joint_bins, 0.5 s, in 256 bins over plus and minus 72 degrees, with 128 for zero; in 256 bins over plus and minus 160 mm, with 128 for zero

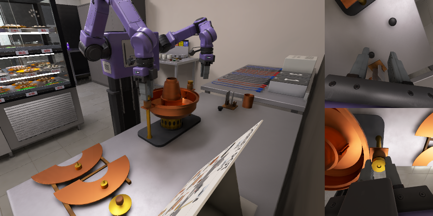R joints 157 -11 2 109 27 -55 -6, 475 -192 216, 0 0 -100, 33 -95 0, 27. L joints 134 57 49 118 81 93 -103, 440 240 221, 0 0 -100, -81 58 0, 40. Torso joints 725. Base. Camera 1009 -562 455, -70 59 -41, 65 76 -2

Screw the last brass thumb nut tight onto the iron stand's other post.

128 127 128 128 128 129 128 109 128 128 128 128 128 128 128 109 128 128 128 128
